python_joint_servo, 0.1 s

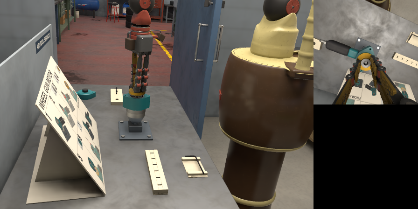R joints -25 25 23 101 0 30 -15, 522 226 186, 0 0 -100, -64 77 0, 28. Torso joints 409. Base. Camera 364 1201 527, 8 -92 -39, -99 -12 8
arm.servo_j([-0.429, 0.438, 0.403, 1.767, 0.003, 0.531, -0.262])
arm.gripper.move(0.028)
torso.move(0.409)
base.move(0.000, 0.000, 0.000)

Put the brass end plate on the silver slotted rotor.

arm.servo_j([-0.429, 0.442, 0.407, 1.765, 0.003, 0.523, -0.262])
arm.gripper.move(0.015)
